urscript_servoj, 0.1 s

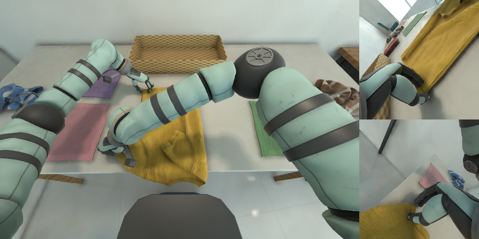R joints 110 11 -94 96 82 -40 40, 335 217 19, 0 0 -100, 0 100 0, 26, tips 13 20 105, 18 58 105, 3 59 105. L joints 72 40 -39 59 123 -96 -38, 627 165 15, 0 0 -100, 0 100 0, 24, tips 13 -21 105, 18 -58 105, 3 -58 105. Torso joints 153. Base. Head 0 45. Camera 201 2 467, 51 0 -86, 0 -100 0
servoj([1.9169, 0.1885, -1.6419, 1.6826, 1.4254, -0.6967, 0.7020]) # right
rq_move(174) # right
set_thumb([0.013, 0.020, 0.105]) # right
set_index([0.018, 0.058, 0.105]) # right
set_middle([0.003, 0.059, 0.105]) # right
servoj([1.2491, 0.7057, -0.6769, 1.0378, 2.1526, -1.6726, -0.6663]) # left
rq_move(179) # left
set_thumb([0.013, -0.021, 0.105]) # left
set_index([0.018, -0.058, 0.105]) # left
set_middle([0.003, -0.058, 0.105]) # left
set_torso([0.153])
set_base([0.000, 0.000, 0.0000])
set_head([-0.0009, 0.7799])

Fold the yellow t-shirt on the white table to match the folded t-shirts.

servoj([1.9100, 0.1854, -1.6452, 1.6783, 1.4179, -0.6943, 0.7011]) # right
rq_move(173) # right
servoj([1.2439, 0.7041, -0.6764, 1.0389, 2.1477, -1.6675, -0.6698]) # left
rq_move(178) # left
set_index([0.018, -0.058, 0.106]) # left
set_middle([0.003, -0.058, 0.104]) # left
set_head([0.0009, 0.7791])
